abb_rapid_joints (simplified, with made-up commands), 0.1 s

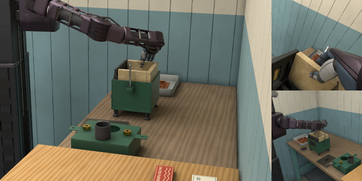R joints 70 26 -82 56 129 -72 -69, 521 -41 206, -29 22 -93, 3 98 22, 13, tips 13 25 105, 17 52 105, 4 50 105, -11 47 102, -23 47 92. Torso joints 711. Base. Camera 513 -1968 683, -1 95 -30, 100 2 3
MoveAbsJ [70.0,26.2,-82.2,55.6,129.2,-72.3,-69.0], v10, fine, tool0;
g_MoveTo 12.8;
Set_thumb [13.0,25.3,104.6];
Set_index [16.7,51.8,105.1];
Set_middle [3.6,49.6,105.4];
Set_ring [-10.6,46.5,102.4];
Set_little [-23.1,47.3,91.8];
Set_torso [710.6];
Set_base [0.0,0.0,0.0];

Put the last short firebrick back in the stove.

MoveAbsJ [70.4,25.7,-83.2,55.5,128.6,-72.2,-67.9], v40, fine, tool0;
g_MoveTo 0.0;
Set_thumb [13.9,52.5,93.5];
Set_index [16.7,35.7,98.4];
Set_middle [3.8,44.4,103.1];
Set_ring [-10.0,42.3,100.7];
Set_little [-23.0,47.2,91.8];
Set_base [0.1,0.0,0.0];
